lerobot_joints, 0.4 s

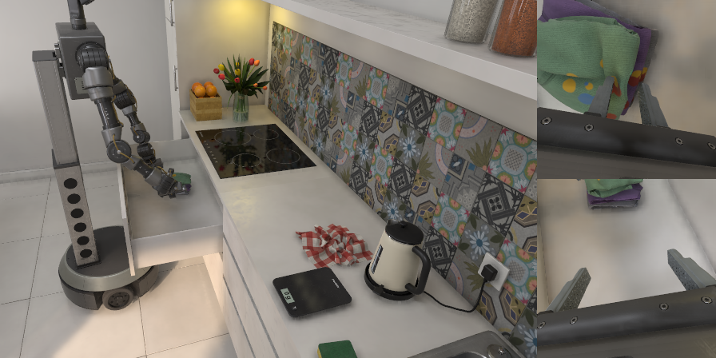R joints 1 21 7 51 -67 -12 -43, 352 -286 195, 27 67 -69, 96 -23 16, 110. L joints 27 3 -109 40 -7 -30 11, 359 87 79, 31 -7 -95, -92 22 -32, 36. Torso joints 943. Base. Camera -62 -2059 1323, 42 76 -50, 89 -45 6
{"right_j1.pos": 0.5, "right_j2.pos": 21.3, "right_j3.pos": 6.9, "right_j4.pos": 50.5, "right_j5.pos": -66.9, "right_j6.pos": -12.3, "right_j7.pos": -43.3, "right_grip.pos": 100, "left_j1.pos": 27.3, "left_j2.pos": 3.0, "left_j3.pos": -109.4, "left_j4.pos": 40.1, "left_j5.pos": -7.4, "left_j6.pos": -29.9, "left_j7.pos": 11.0, "left_grip.pos": 32, "t1.pos": 943.1, "forward.pos": 0.0, "left.pos": 0.0, "turn_left.pos": 0.0}

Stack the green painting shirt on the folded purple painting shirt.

{"right_j1.pos": 0.5, "right_j2.pos": 21.3, "right_j3.pos": 6.9, "right_j4.pos": 50.5, "right_j5.pos": -66.9, "right_j6.pos": -12.3, "right_j7.pos": -43.3, "right_grip.pos": 100, "left_j1.pos": 28.4, "left_j2.pos": 8.3, "left_j3.pos": -111.4, "left_j4.pos": 53.2, "left_j5.pos": -6.6, "left_j6.pos": -37.6, "left_j7.pos": 13.1, "left_grip.pos": 32, "t1.pos": 943.2, "forward.pos": 0.0, "left.pos": 0.0, "turn_left.pos": 0.0}
